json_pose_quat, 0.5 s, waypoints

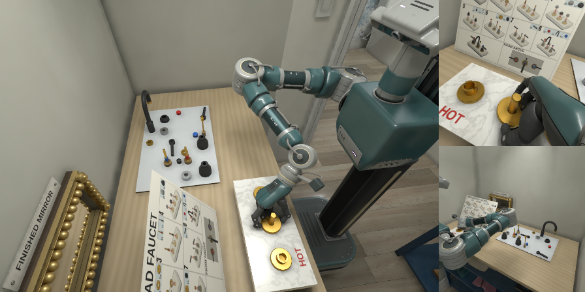R 391 192 59, -4 44 -90, 100 8 0, 37, tips 15 12 116, 15 82 117, 6 45 63, -10 43 56, -22 42 51. Base. Camera 566 456 717, -7 -67 -74, -99 12 -2
{"arm": {"position": [0.391, 0.192, 0.059], "rotation": [0.167, -0.661, -0.716, -0.151], "gripper": 0.037, "thumb": [0.015, 0.012, 0.116], "index": [0.015, 0.082, 0.117], "middle": [0.006, 0.045, 0.063], "ring": [-0.010, 0.043, 0.056], "little": [-0.022, 0.042, 0.051]}, "base": [0.000, 0.000, 0.000]}

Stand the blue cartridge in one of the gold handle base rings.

{"arm": {"position": [0.391, 0.192, 0.095], "gripper": 0.038, "thumb": [0.015, 0.009, 0.115], "index": [0.015, 0.083, 0.117], "middle": [0.006, 0.043, 0.073], "ring": [-0.010, 0.041, 0.062], "little": [-0.021, 0.040, 0.057]}}
